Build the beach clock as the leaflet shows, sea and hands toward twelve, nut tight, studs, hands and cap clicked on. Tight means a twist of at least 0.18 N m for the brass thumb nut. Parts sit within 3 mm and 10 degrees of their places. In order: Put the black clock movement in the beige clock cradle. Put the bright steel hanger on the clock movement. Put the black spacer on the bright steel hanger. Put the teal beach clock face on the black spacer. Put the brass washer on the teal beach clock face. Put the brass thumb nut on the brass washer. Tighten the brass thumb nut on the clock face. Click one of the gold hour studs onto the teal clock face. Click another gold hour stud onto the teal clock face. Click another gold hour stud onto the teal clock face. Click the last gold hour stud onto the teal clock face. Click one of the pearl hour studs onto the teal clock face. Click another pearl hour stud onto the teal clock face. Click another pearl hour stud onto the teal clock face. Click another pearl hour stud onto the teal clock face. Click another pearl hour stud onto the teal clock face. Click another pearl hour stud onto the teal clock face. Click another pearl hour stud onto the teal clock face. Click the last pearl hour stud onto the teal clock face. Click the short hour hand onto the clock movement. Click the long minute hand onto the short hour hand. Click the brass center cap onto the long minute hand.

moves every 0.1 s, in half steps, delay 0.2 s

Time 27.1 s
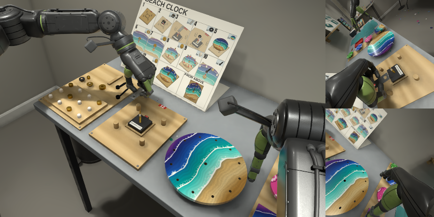C543 R559607327500600500547500588096t515488623i521606624m504606625r487607622l472604602e527581236 L492624389502600499420502560007t518469606i518438608m507456565r490458558l478459553e400582414

L501512492
hold
hold
hold
hold
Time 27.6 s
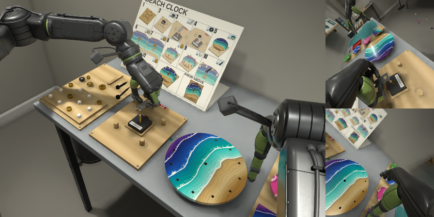C543 R559607327500600500547500588096t515488623i521606624m504606625r487607622l472604602e527581236 L494626384501600498420502560007t518469606i518438608m507456565r490458558l478459553e402583413

hold
hold
L498498502
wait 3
L498508500
L498518502502500500500
L498526502
L498530500
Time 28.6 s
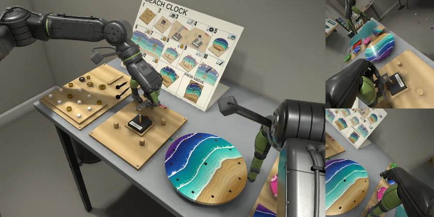C543 R559607327500600500547500588096t515488623i521606624m504606625r487607622l472604602e527581236 L494628385501600499420502560007t518469606i518438608m507456565r490458558l478459553e402584413

L498530498
L498524500
L498516500
L496510499
hold
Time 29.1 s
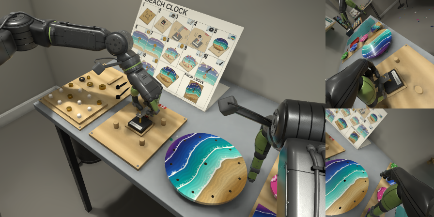C543 R559607327500600500547500588096t515488623i521606624m504606625r487607622l472604602e527581236 L494635385501600499420501560007t518469606i518438608m507456565r490458558l478459553e402588413

hold
L498498500
hold
L498500500
L498508498
L498516498
L498520500
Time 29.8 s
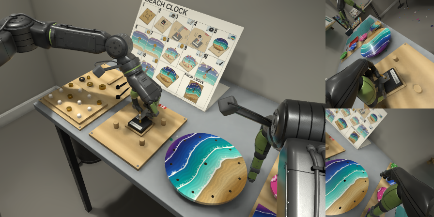C543 R559607327500600500547500588096t515488623i521606624m504606625r487607622l472604602e527581236 L494637385501600499420501560007t518469606i518438608m507456565r490458558l478459553e402589413

L498516500
L498508500
hold
hold
hold
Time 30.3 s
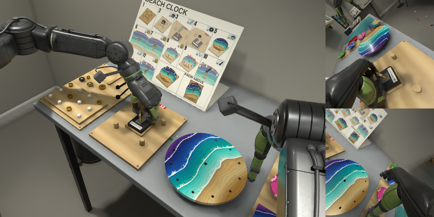C543 R559607327500600500547500588096t515488623i521606624m504606625r487607622l472604602e527581236 L494641385501600499420501560007t518469606i518438608m507456565r490458558l478459553e402591413

Lt500499499i500502499
Lt500501500i500501500
Lt500502500i500498500
Lt500504500i500496500
hold
Lt500501500m500501503r500500502l500501502
L498490500t499502500i499497500m500500506r500501505l501502503
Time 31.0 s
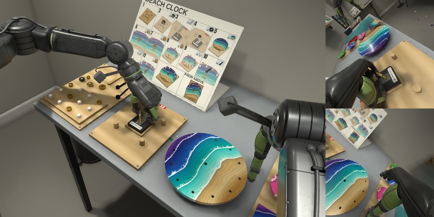C543 R559607327500600500547500588096t515488623i521606624m504606625r487607622l472604602e527581236 L494641385501600499420501560012t518472606i518435608m507456565r490458558l478459553e402591413

L498474500m500500506l500501503e500486500
L493452503m500500505r500501505e498474502
L487430508500498500500m500500503r500500502l500500502e489466502
L468434523500494500500m500500502r500500502e468472507
L442460547500486500500l501500502e437486512
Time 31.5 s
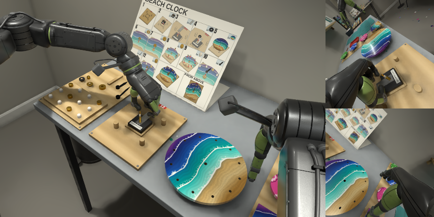C543 R559607327500600500547500588096t515488623i521606624m504606625r487607622l472604602e527580236 L493632386501600499420501559015t517474606i517432608m507456573r490460565l478460557e401585414

L425484563498482500500r500500501e415500512
L420496568498482500500l501500502e412504508
L420498568500482500500e413502502
L420498566500482500500
L421498564500484502500
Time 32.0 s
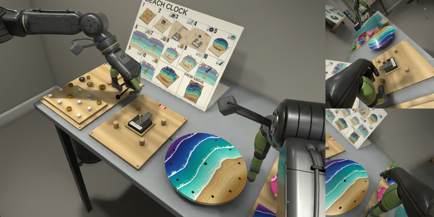C543 R558607328500600500547500588096t515488623i521606624m504606625r487607622l472604602e527580236 L474627402502600499411502546015t517474606i517432608m507456574r490460566l479461559e379584416

L421498564500484502500
L420498566502482500500
L420498566502482500500
L421498564500482502500
L421498564500482502500
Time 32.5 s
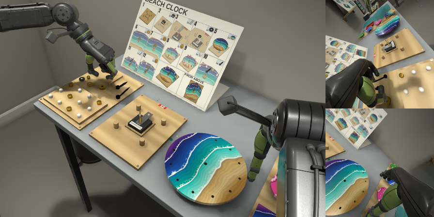C543 R558607328500600500547500588096t515488623i521606624m504606625r487607622l472604602e527580236 L452627420502600500405502531015t517474606i517432608m507456574r490460566l479461559e358586412

L425500561500484500500
L432506556500484500500
L446518542500488502500
L467532525502494502500
L486538512502498500500
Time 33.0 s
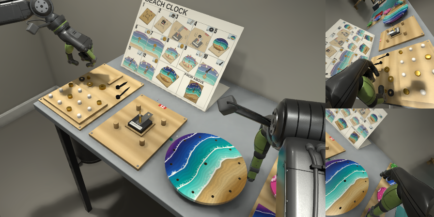C543 R558607328500600500547500588096t515488623i521606624m504606625r487607622l472604602e527580236 L433629436502600499401502516015t517474606i517432608m507456574r490460566l479461559e345587407

L495536503
L498524498
L499508496
L499500496
hold
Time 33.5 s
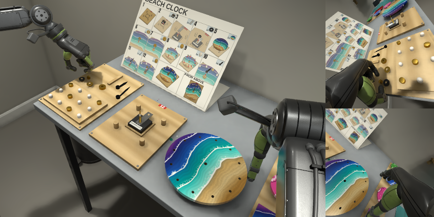C543 R558607328500600500547500588096t515488623i521606624m504606625r487607622l472604602e527580236 L432637437502600500401502515015t517474606i517432608m507456574r490460566l479461559e344588406

hold
hold
hold
L503496496
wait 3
L499508496
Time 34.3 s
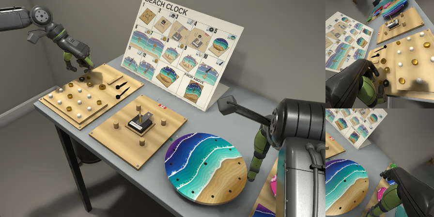C543 R558607328500600500547500588096t515488623i521606624m504606625r487607622l472604602e527580236 L432637437502600500401502515015t517474606i517432608m507456574r490460566l479461559e344588406

L499520496
L498524498
L498524498
L498522498
L500518498
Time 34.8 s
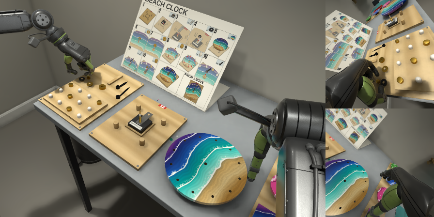C543 R558607328500600500547500588096t515488623i521606624m504606625r487607622l472604602e527580236 L432641437502600500401502515015t517474606i517432608m507456574r490460566l479461559e344588406

L500508498
hold
hold
Lt501495500i501505500
hold
Li501505500
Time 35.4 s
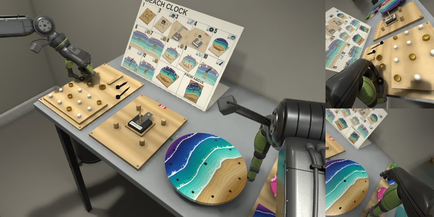C543 R558607328500600500547500588096t515488623i521606624m504606625r487607622l472604602e527580236 L432645437502600500401502515015t517474606i517432608m507456574r490460566l479461559e344589406

Lt500498500i500505500
Li501505500
Lt500502500i500501500
Lt500500499i501502498m500500499r500500499l500500499
Lt500498498i500503497m500500497r500500497l500500497
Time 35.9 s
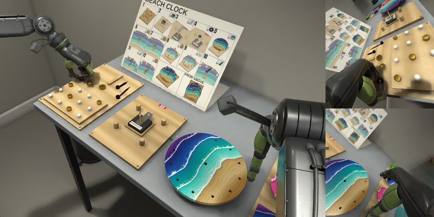C543 R558607328500600500547500588096t515488623i521606624m504606625r487607622l472604602e527580236 L432644437502600500401502515007t518470607i518439609m507456574r490460566l479461559e344589406

L498488498
L498470498t500496499i500505499m500500497r500500497
L500444498t500497499m500500497r500500497l501499498
L501420496i501505498m500500497l501499498
L515414484m500500497r500500497l501499498
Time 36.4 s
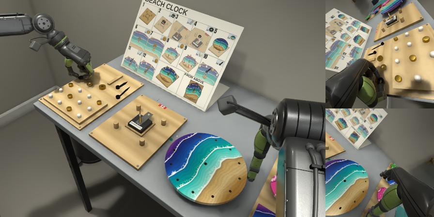C543 R558607328500600500547500588096t515488623i521606624m504606625r487607622l472604602e527580236 L432640437502600500401502515007t518470607i518439608m507456570r490460563l479461557e344588406

Re498500500 L541430462m500500497r500499497l500500498e520486511
L562456441e530488515
L573480429500498500500m500499498l500499498e539494519
L576496423e542494517
L577498424r500499499
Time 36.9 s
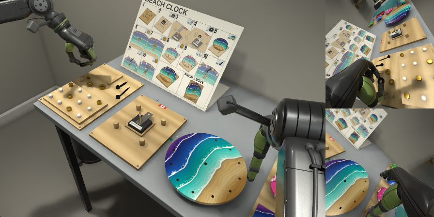C543 R558607328500600500547500588096t515488623i521606624m504606625r487607622l472604602e527580236 L442624428502600500401502515007t518470607i518439608m507456566r490459559l478460553e350586409

L577498424
L578498422
L577498424
L577498424500498500500e581484513
L576498423
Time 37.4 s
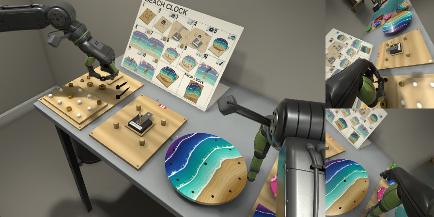C543 R559607328500600500547500588096t515488623i521606624m504606625r487607622l472604602e527580236 L463624407501600500401501515007t518470607i518439608m507455565r490458558l479459552e367584415

L576496423
L573498425
L571498429
L556502444
L532510467
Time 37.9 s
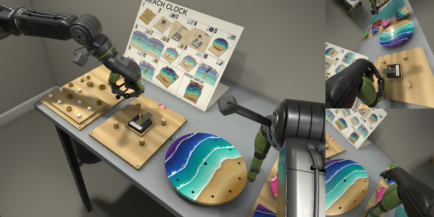C543 R559607327500600500547500588096t515488623i521606624m504606625r487607622l472604602e527580236 L485624387501600500401501514007t518470607i518439608m507455565r490458558l479459552e392580415

L510512486
hold
L498500500500500498500
L498498500
hold
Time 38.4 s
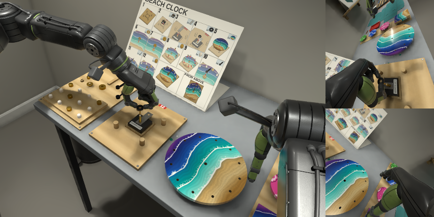C543 R559607327500600500547500588096t515488623i521606624m504606625r487607622l472604602e527580236 L491626381501600500401501514007t518470607i518439608m507455565r490458558l479459552e397581414

L498502502
L497512504
L497522504e498506502
L498530502e498508502
L498530500
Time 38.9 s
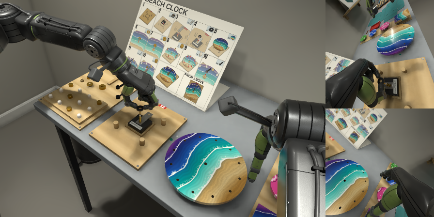C543 R559607327500600500547500588096t515488623i521606624m504606625r487607622l472604602e527580236 L491628381502600500401501514007t518470607i518439608m507455565r490458558l479459552e397582415

L498526500
L498516500
L498512500
L498506500
hold
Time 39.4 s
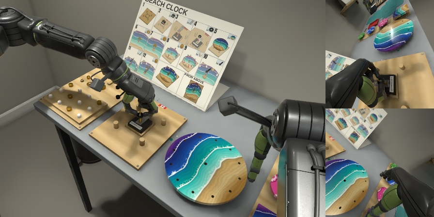C543 R559607327500600500547500588096t515488623i521606624m504606625r487607622l472604602e527580236 L491635381502600500401502514007t518470607i518439608m507455565r490458558l479459552e397585415

hold
Lt499497498
hold
L496498499
L496498501
hold
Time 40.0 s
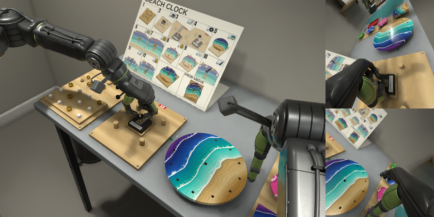C543 R559607327500600500547500588096t515488623i521606624m504606625r487607622l472604602e527580236 L491636381502600500401502514007t518469607i518439608m507455565r490458558l479459552e397585415

hold
L498510500
L496522499
L496524499
L498518500
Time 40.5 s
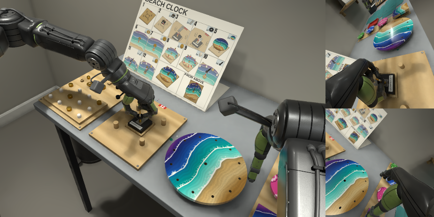C543 R559607327500600500547500588096t515488623i521606624m504606625r487607622l472604602e527580236 L491637381502600500401502514007t518469607i518439608m507455565r490458558l479459552e397586415

L498510500
hold
hold
R504498503505498509500 Lt499499499i500503499
R511498508509494518500 L498498500t500501500i500501500
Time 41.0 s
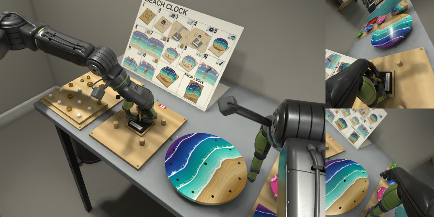C543 R559607327500600500547500588096t515488623i521606624m504606625r487607622l472604602e527580236 L491641381502600500401502514007t517469607i518438608m507455565r490458558l479459552e397587415

R514502510512492524500 L498488500t500503500i500498500
R514504510515492529500 L498474500t500505501i500495500
R513506508515492529500 L498458500t499510500i499489500m500501502r500500502l500501502
R511510508514492527500 L498452500t497515506i497480507m500501505r500501504l500502504
R509524508509496518500 L498458500t498518514i497474517m500500506l500501503
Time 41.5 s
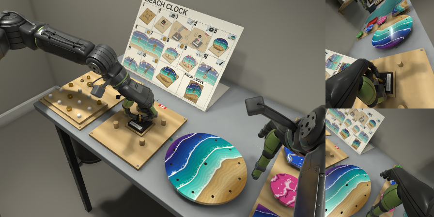C543 R561608330482598508542500591096t515488623i521606624m504606625r487607622l472604602e527583239 L491638382502600500401502514011t517472607i518437608m507455565r490458558l479459552e397586415

R507538507 L498468500t499527516i499470514m500500506r500500504l500500503e502480498
R501544504 L498466498t500526510m500500504r500499503l500500503
R498548502 L498462498498498500500t502517502m500501503r500500502l500500502
R498546500e499518496 L504464490496488497500t500507499i500496499r500500502l500500502
R498548498e499512494 L510472486494478497500t500503499
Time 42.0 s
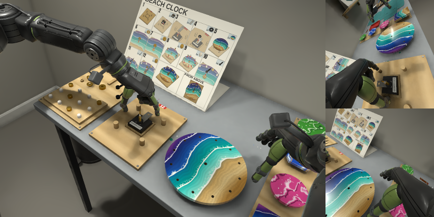C543 R563617332468594514538499592096t515488623i521606624m504606625r487607622l472604602e528590243 L491627381502600500401502513065t515507624i515398624m507456573r490458563l478460558e396581414

R498548498e499516496 L516484478492472497500r500501501
R498546500 L516494474492468497500i500499500r500501501l501501501
R498538500 L516496474493466495500r500501501
R496530499 L514498474491466494500
R496516499 L515500472491466494500
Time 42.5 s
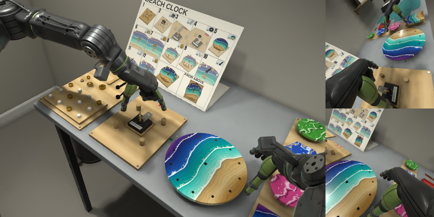C543 R563631332468594514539499592096t515488623i521606624m504606625r487607622l472604602e527595241 L495622376505600494401505489071t516512623i515394624m507457574r490460565l479461559e402578413

L516498474493464495500
L517498472490464496500
L517498472490466496500e541494484
L516498474491466494500e541496483
L514498474493464495500e544500481
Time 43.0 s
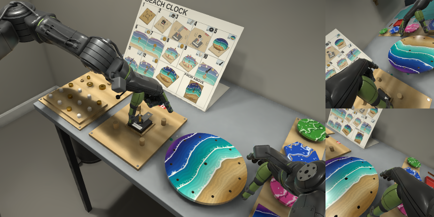C543 R563634332469594514539499592096t515488623i521606624m504606625r487607622l472604602e527596241 L500623369513599489410507457071t516512623i515394624m507457574r490460566l479461560e412578410

L515500472492464497500e546498477
L517498472490466496500
L515498472491466494500
L514498474491466494500
L514502476490464496500
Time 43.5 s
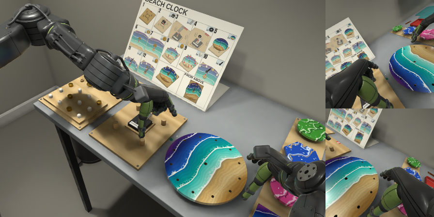C543 R563634332469594514539499592096t515488623i521606624m504606625r487607622l472604602e527596241 L506622362521597486429505429071t516512623i515394624m507457574r490460566l479461560e424578403

L512504476492464497500
L510506477493466495500
L509512481493470495500
L507526485494480497500e523514482
L506540489e516516486
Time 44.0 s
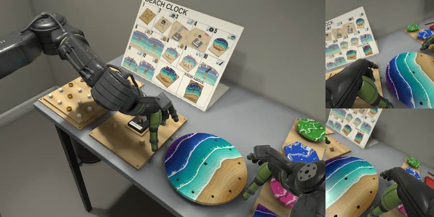C543 R563634332469594514539499592096t515488623i521606624m504606625r487607622l472604602e527596241 L510624355530594487456501410071t516512623i515394624m507457574r490460566l479461560e435580395

L503540494
L498532498
L496516499
hold
hold
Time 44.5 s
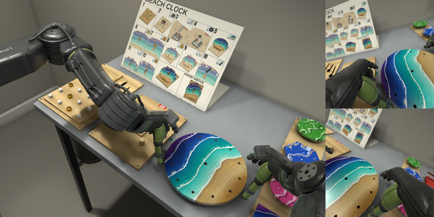C543 R563634332469594514539499592096t515488623i521606624m504606625r487607622l472604602e527596241 L512633353531594487462500408071t516512623i515394624m507457574r490460566l479461560e437584393

hold
hold
L498498502
R496496501 L497498504
hold
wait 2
